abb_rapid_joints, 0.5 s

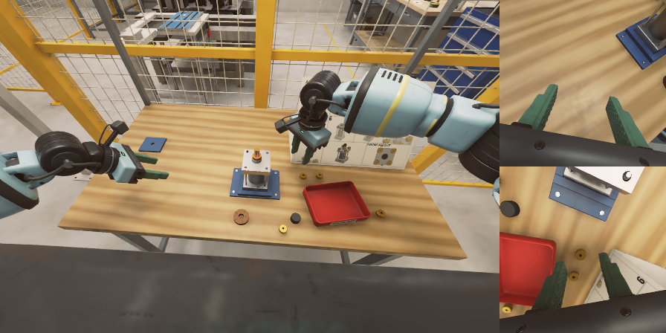R joints 103 27 -93 85 -92 85 -65, 525 -130 131, -1 0 -100, 83 55 -1, 43. L joints 53 75 -49 120 -102 47 -6, 455 295 125, 45 -45 -77, -71 -71 0, 64. Torso joints 483. Base. Camera 133 4 558, 62 4 -78, 6 -100 0
T_ROB_R: MoveAbsJ [102.7,26.9,-93.4,85.4,-92.0,85.3,-65.0], vmax, fine, tool0;
T_ROB_R: g_MoveTo 42.5;
T_ROB_L: MoveAbsJ [52.5,75.3,-48.8,120.4,-101.9,47.0,-5.6], vmax, fine, tool0;
T_ROB_L: g_MoveTo 64.3;
Set_torso [482.8];
Set_base [0.0,0.0,0.0];

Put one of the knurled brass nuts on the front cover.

T_ROB_R: MoveAbsJ [96.1,29.5,-95.7,81.9,-96.6,78.7,-58.0], vmax, fine, tool0;
